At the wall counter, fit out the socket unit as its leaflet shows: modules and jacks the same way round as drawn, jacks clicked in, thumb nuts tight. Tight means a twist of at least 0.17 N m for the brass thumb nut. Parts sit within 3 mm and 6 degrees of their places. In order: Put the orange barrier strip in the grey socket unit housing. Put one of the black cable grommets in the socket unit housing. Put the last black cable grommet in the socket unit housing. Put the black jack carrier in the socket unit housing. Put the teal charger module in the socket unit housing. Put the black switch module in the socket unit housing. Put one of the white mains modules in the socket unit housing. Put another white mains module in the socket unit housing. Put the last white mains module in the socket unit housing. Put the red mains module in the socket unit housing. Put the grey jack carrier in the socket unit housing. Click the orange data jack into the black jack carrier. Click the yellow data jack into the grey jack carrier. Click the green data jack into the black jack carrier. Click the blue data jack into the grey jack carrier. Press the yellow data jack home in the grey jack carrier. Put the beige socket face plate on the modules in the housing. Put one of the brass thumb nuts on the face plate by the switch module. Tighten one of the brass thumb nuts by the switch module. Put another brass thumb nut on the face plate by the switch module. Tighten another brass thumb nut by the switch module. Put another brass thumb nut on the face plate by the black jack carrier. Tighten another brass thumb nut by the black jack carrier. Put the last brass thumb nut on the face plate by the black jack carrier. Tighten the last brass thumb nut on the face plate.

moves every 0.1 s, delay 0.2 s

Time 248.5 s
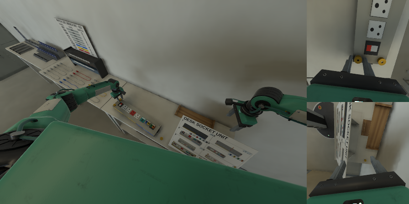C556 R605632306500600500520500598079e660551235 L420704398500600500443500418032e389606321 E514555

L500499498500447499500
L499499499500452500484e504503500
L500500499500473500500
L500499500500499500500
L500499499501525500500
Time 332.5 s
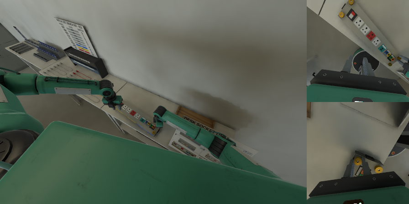C556 R512704332500600500498500400024e585637274 L437660345500600500600500496032e361563311 E514555

R501499497500473500500
R501499498500458500500
R501499499499450500500
R501499500499449500500
R501499500500449500500
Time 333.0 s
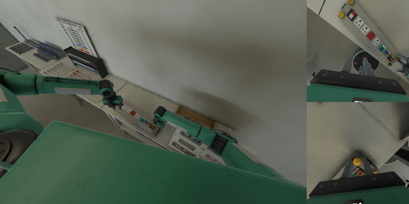C556 R512704331500600500535500406032e587634278 L437660345500600500600500496032e361563311 E514555

R501499499500453501484
R500498498500474501500
R501498498500499500500
R500498499500525500500
R500498499500544500500
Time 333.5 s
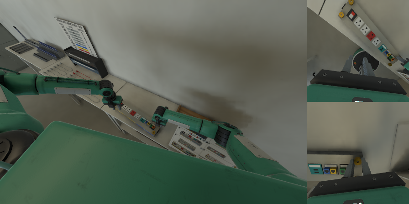C556 R512704331500600500591500459023e590627285 L436660345500600500600500496032e361563311 E514555

R500498499500552500500
R500498498501555500490
R500498498501554500500
R500498498500550500500
R501498497500532500500
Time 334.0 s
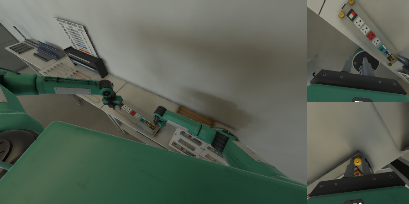C556 R512704331500600500540500408022e588634278 L436660345500600500600500496032e361563311 E514555

R501498497500512500500
hold
hold
hold
hold
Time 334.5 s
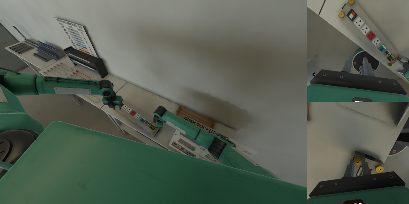C556 R512704332500600500493500400022e585638273 L437660345500600500600500496032e361563311 E514555

R501499499500500500500
hold
hold
hold
R501499499500500500500
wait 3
R501499498500495500510
R501498497500488500500
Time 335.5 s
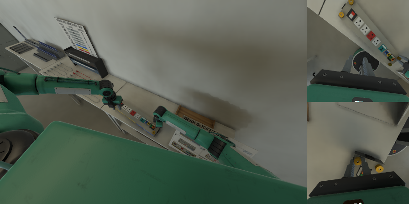C556 R512704332500600500492500400022e584638273 L437660345500600500600500496032e361563311 E514555

R500498497500473500500
R500499499500459500500
R501499500500452500500
R502499499499450500500
R501499499499449501500
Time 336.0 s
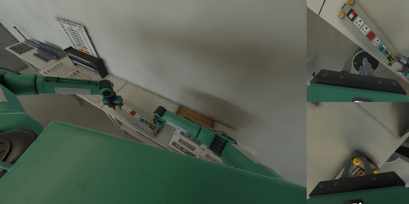C556 R512704332500600500529500404032e587635277 L436660345500600500600500496032e361563311 E514555

R501499499499453501484
R501499498500474500500
R500499498500499500500
R500499498500522500500
R500499498500537500500
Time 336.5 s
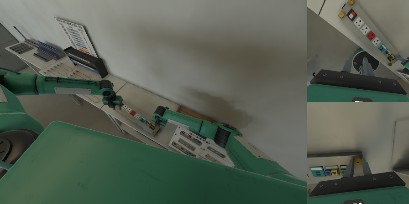C556 R512704332500600500588500453024e590628284 L436660345500600500600500496032e361563311 E514555

R500499498500543500500
R500499498500545500490
R500499498501545500500
R500499498501542500500
R500499497500527500500
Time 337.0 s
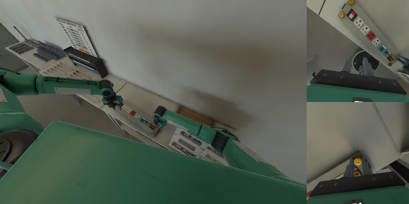C556 R512704332500600500545500411024e588633278 L436660345500600500600500496032e361563311 E514555

hold
R500499497500502500500
hold
hold
R501499499
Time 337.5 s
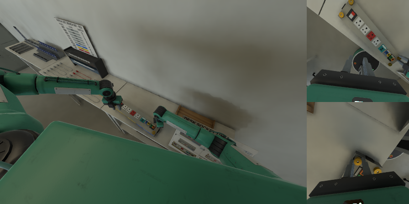C556 R512704332500600500507500400024e585637274 L436660345500600500600500496032e361563311 E514555

hold
hold
hold
R500499498500496500510
R500499497500489500508
R500499497500473501500
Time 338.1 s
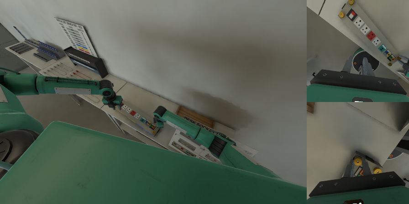C556 R512704332500600500507500400024e585637274 L437660345500600500600500496032e361563311 E514555

R500499497500457501500
R500499497499448500500
R501498498500446500500
R501498500500447500500
R501499500500451500484
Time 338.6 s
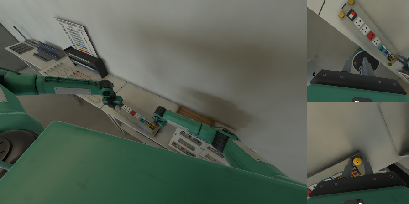C556 R512704331500600500574500433032e589630282 L436660345500600500600500496032e361563311 E514555

R501499499499472500500
R501499499500497501500
R500499499500522501500
R500499499500538500500
R500499499501544500490
